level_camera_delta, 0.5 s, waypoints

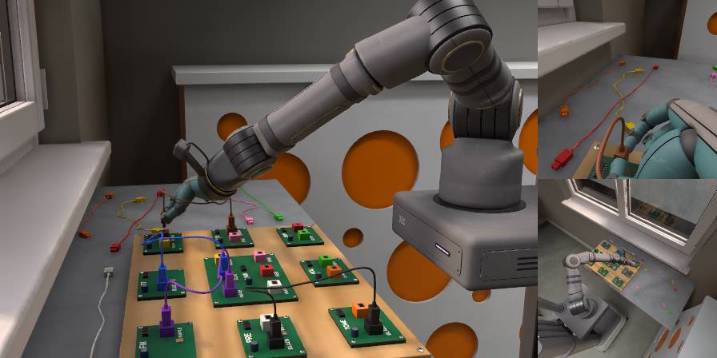R -174 281 946, -68 73 -7, -9 1 100, 3, tips 17 27 90, 17 48 92, 6 38 53. Base. Camera 1133, 0 22 98, 100 1 0

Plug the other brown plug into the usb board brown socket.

R499506499503494500497t502509496i501492495m500500500
